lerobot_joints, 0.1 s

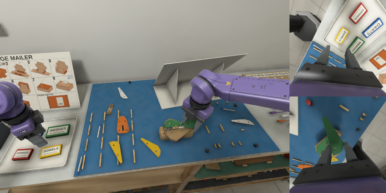R joints 121 42 57 110 82 88 77, 465 -164 126, -1 -2 -100, -69 -73 2, 42. L joints 148 104 43 128 -44 -133 23, 360 401 145, 0 0 -100, 81 58 0, 49. Torso joints 726. Base. Camera 130 5 623, 69 4 -72, 6 -100 0
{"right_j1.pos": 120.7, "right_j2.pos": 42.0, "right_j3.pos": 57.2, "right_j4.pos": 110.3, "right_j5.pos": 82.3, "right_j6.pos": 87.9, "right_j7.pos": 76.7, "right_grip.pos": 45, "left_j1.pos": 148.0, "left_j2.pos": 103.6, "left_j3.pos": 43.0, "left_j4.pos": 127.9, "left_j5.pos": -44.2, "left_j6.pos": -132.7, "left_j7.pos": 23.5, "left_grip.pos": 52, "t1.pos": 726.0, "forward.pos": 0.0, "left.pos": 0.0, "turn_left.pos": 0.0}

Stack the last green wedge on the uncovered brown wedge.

{"right_j1.pos": 117.9, "right_j2.pos": 36.2, "right_j3.pos": 61.4, "right_j4.pos": 110.7, "right_j5.pos": 82.5, "right_j6.pos": 87.1, "right_j7.pos": 110.4, "right_grip.pos": 35, "left_j1.pos": 148.0, "left_j2.pos": 103.7, "left_j3.pos": 43.0, "left_j4.pos": 127.9, "left_j5.pos": -44.2, "left_j6.pos": -132.7, "left_j7.pos": 23.4, "left_grip.pos": 52, "t1.pos": 726.0, "forward.pos": 0.0, "left.pos": 0.0, "turn_left.pos": 0.0}
